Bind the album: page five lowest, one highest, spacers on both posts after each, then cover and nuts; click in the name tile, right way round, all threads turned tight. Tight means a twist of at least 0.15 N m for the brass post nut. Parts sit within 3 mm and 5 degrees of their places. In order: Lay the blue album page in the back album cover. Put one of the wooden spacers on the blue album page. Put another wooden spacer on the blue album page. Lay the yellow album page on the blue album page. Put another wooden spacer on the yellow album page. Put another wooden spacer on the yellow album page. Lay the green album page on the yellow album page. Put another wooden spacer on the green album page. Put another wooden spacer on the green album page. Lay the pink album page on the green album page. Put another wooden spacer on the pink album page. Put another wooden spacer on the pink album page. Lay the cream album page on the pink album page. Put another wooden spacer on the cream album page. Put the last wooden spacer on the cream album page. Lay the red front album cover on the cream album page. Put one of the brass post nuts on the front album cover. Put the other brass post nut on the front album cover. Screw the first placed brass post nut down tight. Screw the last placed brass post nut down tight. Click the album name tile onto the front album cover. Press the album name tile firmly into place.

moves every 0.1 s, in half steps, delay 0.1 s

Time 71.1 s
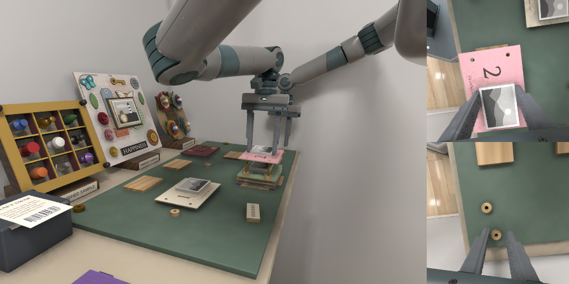C513 R576566530500600500418500558032e640458489 L539552442500600500406500535063e483487378

hold
L499498497
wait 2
L499498497
L499502497
L499506497
L499512497
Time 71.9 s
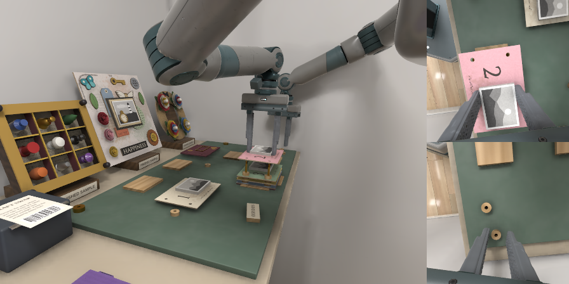C513 R576565530499600500418500558032e640458489 L539552443500600500406500535063e483487378

L501522498
L501532498
L502542496
L499544497
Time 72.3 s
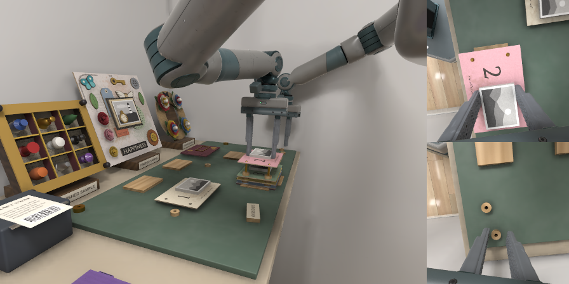C513 R576565530500600500418500558032e640458489 L539555443500600499406500535063e484489377

L499534497
L499520497500498500512
hold
hold
